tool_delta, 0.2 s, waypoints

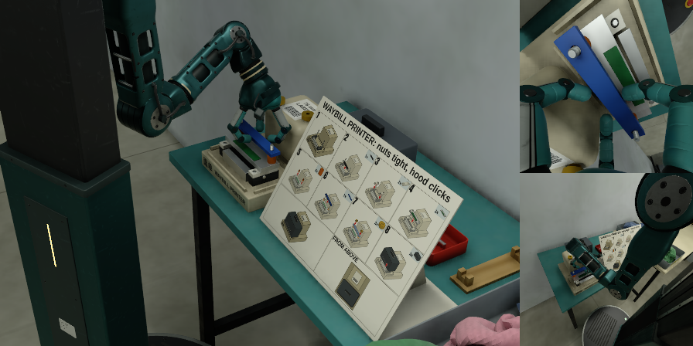R 1 889 1484, 0 100 4, -86 -2 51, 44, tips 0 -30 136, 26 15 137, -26 15 137. Base. Camera 994, 0 55 83, 100 0 0

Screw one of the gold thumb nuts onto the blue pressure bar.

R500500498500500500499t500500500i500500500m500500500
